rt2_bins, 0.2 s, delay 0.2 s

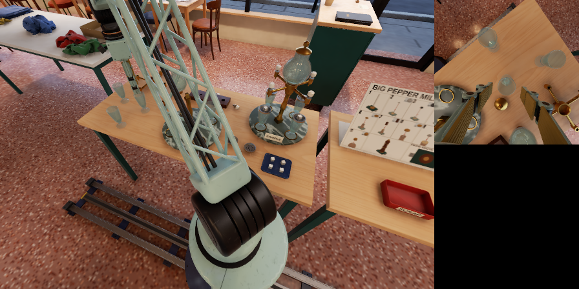R 736 -477 176, 0 0 -100, 70 -71 0, 78. Base. Camera 9 140 727, 24 -58 -78, -93 -38 0

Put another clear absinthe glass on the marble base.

0 128 128 111 128 128 128 141 128 128 128
